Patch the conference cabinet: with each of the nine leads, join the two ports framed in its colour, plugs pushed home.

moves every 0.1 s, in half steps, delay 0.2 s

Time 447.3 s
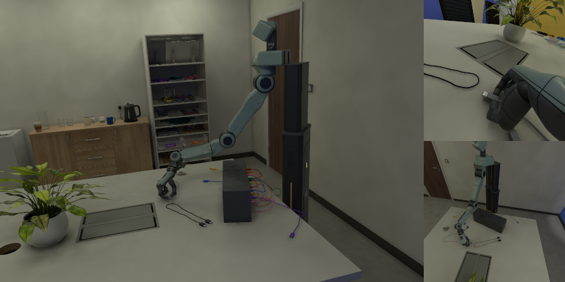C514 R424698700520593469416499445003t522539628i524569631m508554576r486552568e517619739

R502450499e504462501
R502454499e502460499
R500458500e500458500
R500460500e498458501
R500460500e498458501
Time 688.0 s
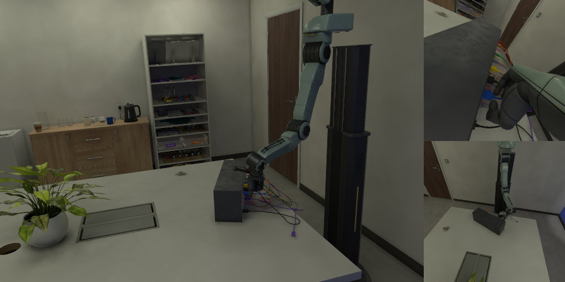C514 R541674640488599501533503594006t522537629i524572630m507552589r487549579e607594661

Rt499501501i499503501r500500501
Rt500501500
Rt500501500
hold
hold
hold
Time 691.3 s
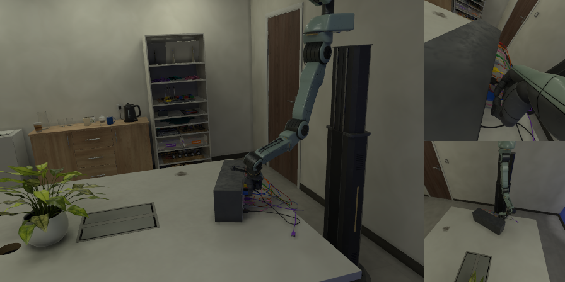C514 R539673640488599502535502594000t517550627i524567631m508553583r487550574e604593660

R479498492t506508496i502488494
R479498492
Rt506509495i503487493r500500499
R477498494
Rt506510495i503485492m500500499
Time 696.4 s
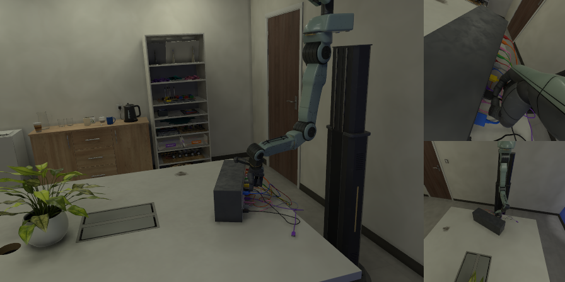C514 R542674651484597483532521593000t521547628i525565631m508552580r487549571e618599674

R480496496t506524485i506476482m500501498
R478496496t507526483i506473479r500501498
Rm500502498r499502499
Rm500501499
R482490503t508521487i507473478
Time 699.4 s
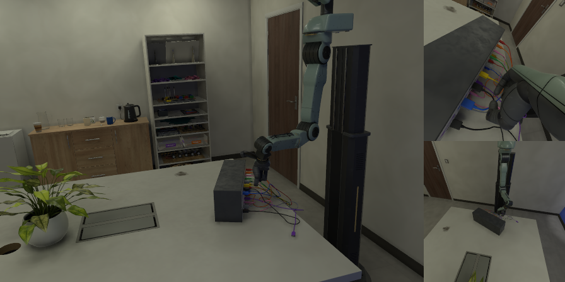C514 R551663642485598484514518597010t522536629i524577631m508552590r487548580e625600676

R530512462504464507500
R528514462504464507500
R527516465504464505500
R527514465502464506500
R528514467500464508500
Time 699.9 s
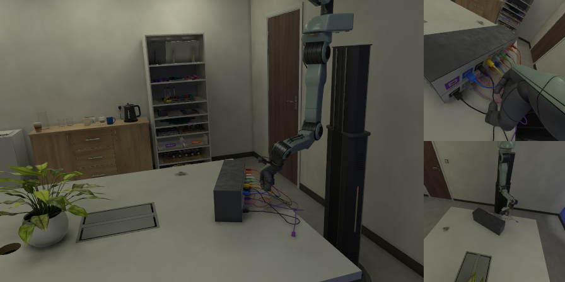C514 R560667631485597483478513597013t522534629i524579631m508552590r487548580e631601679

R526514467500464508500
R526514467500464508500
R526516467500464508500
R525516465500464506500
R527518465498464507500
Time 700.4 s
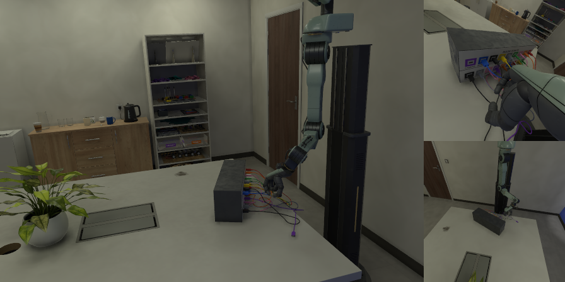C514 R566670622484597480448509585013t522534629i524579631m508552590r487548580e636601685

R527520465498466509500
R529522464498464507500
R528522462496464507500
R530526460496464507500
R533530455496464507500
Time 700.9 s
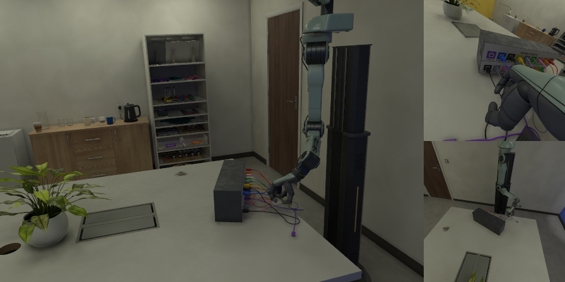C514 R575676610485595473420504560013t522534629i524579631m508552590r487548580e637601690

R534534452495468506500
R533538455495470506500
R525538465497478503500
R517532478498488501500
R507522489
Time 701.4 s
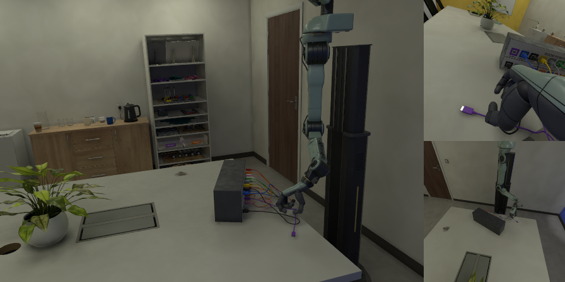C514 R584686598488594467406500534013t522534629i524579631m508552590r487548580e636601689

R503512497
hold
R500500500
hold
hold
R497504490500498500500t500499500i500501500
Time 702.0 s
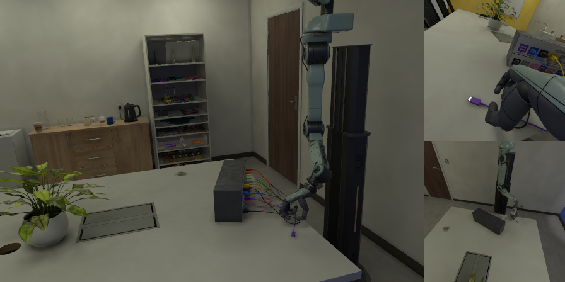C514 R585689597489593466405500532013t522534629i524579631m508552590r487548580e636601687

R494510481500496500500
R490516465500492500500
R489524455500488500500
R490532459500492500500
R492538473500496500500
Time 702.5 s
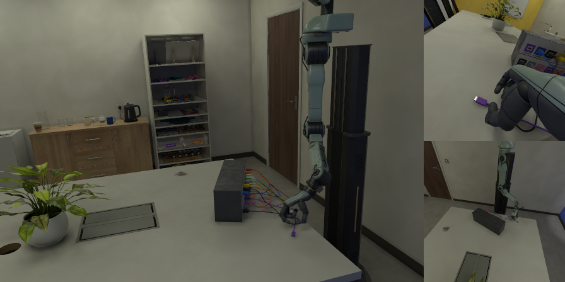C514 R583693590491593465403500526014t522533629i524580631m508552590r487548580e634601680

R496532487
R499524498
R500512500
hold
hold
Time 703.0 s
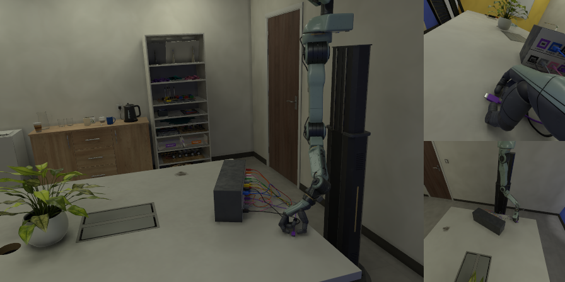C514 R582701586491593465403500524014t522533629i524580631m508552590r487548580e633600671

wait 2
R501502502
hold
R500504500
Rt500502500i500498500
Rt500505500i500495500
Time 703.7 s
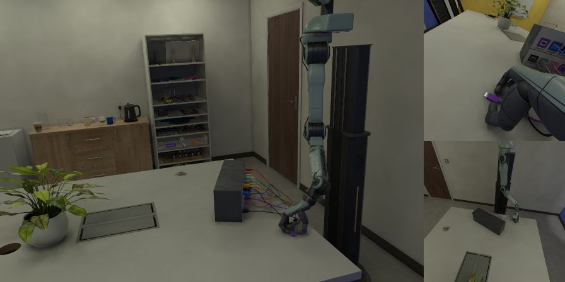C514 R582701586491593465403500524014t522533629i524580631m508552590r487548580e632600671

R500502500i500495500
Ri500495500
Ri501495500
R500504500t500501500i501495500
Rt500502500i501495500
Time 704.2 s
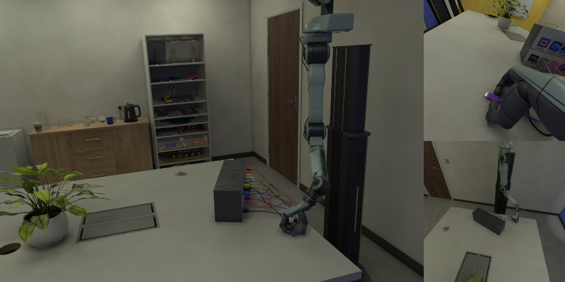C514 R582701586491593465403500524006t523538629i524573631m508552590r487548580e632600671

Rt500499500i500499499
Rt500502499i500497498m500500497r500500498
R500502500t500505498i500495497m500499496r500500496
Rt500505498i501494497
Rt500507498i501493497m500500496r500500496
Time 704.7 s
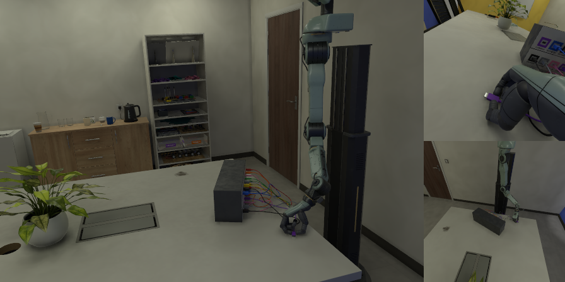C514 R582702586491593465403500524003t523539628i524570630m508552587r487549577e632600671

Rt500504499i501495498m500500496r500500497
Rt500502500i500497499m500500496r500500497
Rt500503500i500496499m500500496r500501497
R501500502i501496498r500501497
R497490505t500506498i501493497m500501497r500501497
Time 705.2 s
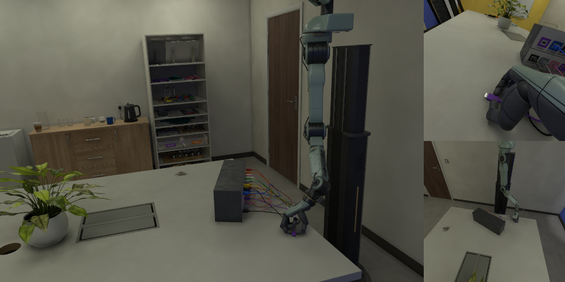C514 R582701586491593465403500524003t522539628i524570631m508552581r487549572e632600671

R493478511498500501500t501509496i502491495
R485456519498502501500t501506497i501494497m500501497r500501498
R478438532498504501500r500501498
R471428542496508501500m500501498r500501498
R465426550495514504500t501507497i501493496r500501499
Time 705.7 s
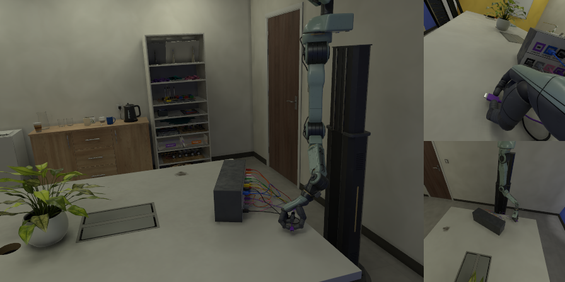C514 R579692590491593464403500526004t522539628i524570631m508553577r487551569e634601680

R464440548493524504500t501508497i502491496
R467458543493532504500t501510496i502490495
R470474538497534503500t501511495i502489494
R472482533498536501500t502512494i502488493
R477486528498536501500
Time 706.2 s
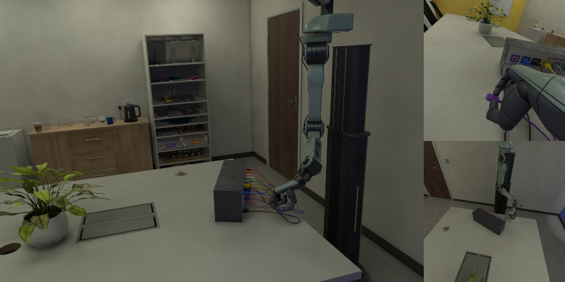C514 R570678603480591463412500547004t522539628i524570631m508554576r487551568e637601690

R480488523501536502500
R482492518502536501500t501511495i502490494
R488494514502538499500t501512495i502489494
R491496511500538500500i502488493
R490496509500536500500
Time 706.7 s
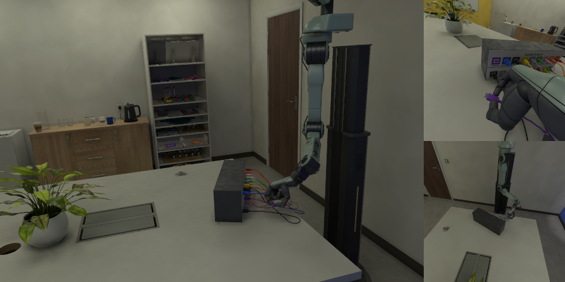C514 R564675609468590471434500575004t522539628i524570631m508554576r487551568e635601683

R490498509502536499500
R492498507502536499500
R492496507500536500500t501511495i502489494
R490496507500536500500t502510496i502490495
R488498510501536498500t502508496i502491495m500501499
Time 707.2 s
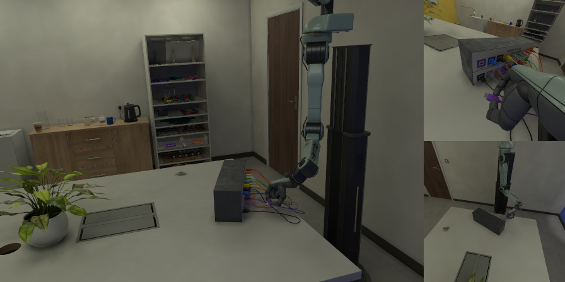C514 R561674613459590485467501594004t522539628i524570631m508554576r487551568e630600671

R486498515501534498500t501507497i501492496r500501499
R479496521501534498500t501508497
R471494528501536496500t501505498i501495497
R462496532502534493500t501506498i501494497
R455496538504528493500t501505498
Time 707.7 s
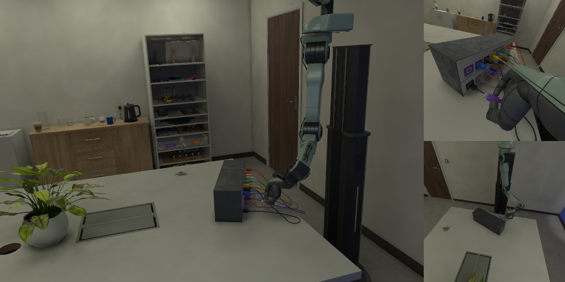C514 R555673619460591500500500600004t523539628i524570631m508555575r487552567e623598661

R462496534502520493500t501506498
R472496525501514496500t501505498
R484498517501508498500
R492500509
R497500503502502499500
